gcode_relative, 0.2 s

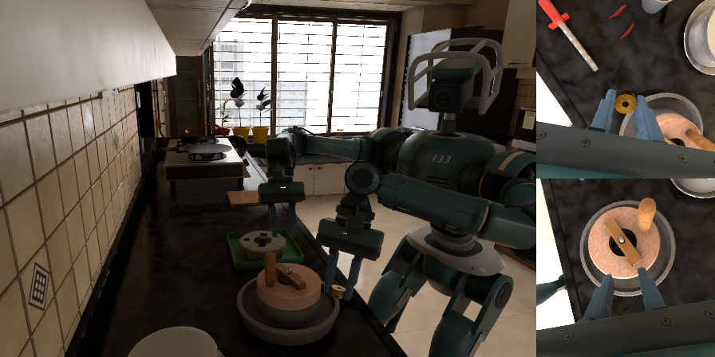R 551 -28 178, 14 42 -90, 95 -32 0, 34. L 580 224 174, 26 11 -96, 56 -82 6, 27. Base. Camera 967 672 552, -45 -85 -28, -89 46 1

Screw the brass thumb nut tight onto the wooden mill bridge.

T1 G91 G1 X-29.2 Y-31.8 Z3.9 A-0.2 B0.2 C-14.5 S33.6
T2 G91 G1 X-0.4 Y-47.1 Z-5.7 A-3.0 B2.8 C13.3 S0.0
